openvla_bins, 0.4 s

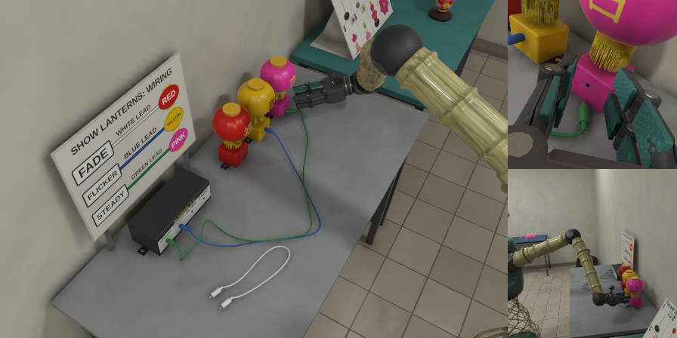R 156 -243 1641, -95 19 25, 2 -75 67, 39. Base. Camera 1142, 1 -66 -75

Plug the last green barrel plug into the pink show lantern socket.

124 136 143 129 143 150 47 128 128 128
